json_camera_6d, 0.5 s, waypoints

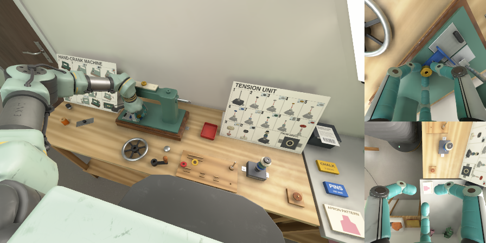R 412 111 289, 0 63 77, 72 -54 43, 40, tips 0 -28 133, 24 14 133, -24 14 133. L -243 -28 808, 0 54 84, -84 -46 29, 23, tips 0 21 146, 15 -9 146, -18 -10 146. Base. Head 16 51. Camera 691, 0 -63 -77
{"right": {"position": [0.412, 0.111, 0.289], "rotation": [-0.689, -0.560, 0.460, 0.725, -0.536, 0.433], "gripper": 0.040, "thumb": [0.000, -0.028, 0.133], "index": [0.024, 0.014, 0.133], "middle": [-0.024, 0.014, 0.133]}, "left": {"position": [-0.243, -0.028, 0.808], "rotation": [-0.546, 0.704, -0.454, -0.838, -0.460, 0.295], "gripper": 0.023, "thumb": [0.000, 0.021, 0.146], "index": [0.015, -0.009, 0.146], "middle": [-0.018, -0.010, 0.146]}, "base": [0.000, 0.000, 0.000], "head": [0.276, 0.883]}

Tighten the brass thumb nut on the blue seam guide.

{"right": {"position": [0.412, 0.110, 0.290], "rotation": [-0.689, -0.560, 0.460, 0.725, -0.535, 0.434], "gripper": 0.040, "thumb": [0.000, -0.028, 0.133], "index": [0.024, 0.014, 0.133], "middle": [-0.025, 0.014, 0.132]}, "left": {"position": [-0.242, -0.030, 0.808], "rotation": [-0.120, 0.832, -0.542, -0.993, -0.094, 0.075], "gripper": 0.026, "thumb": [0.000, 0.021, 0.146], "index": [0.016, -0.009, 0.146], "middle": [-0.019, -0.011, 0.146]}, "base": [0.000, 0.000, 0.000], "head": [0.276, 0.883]}
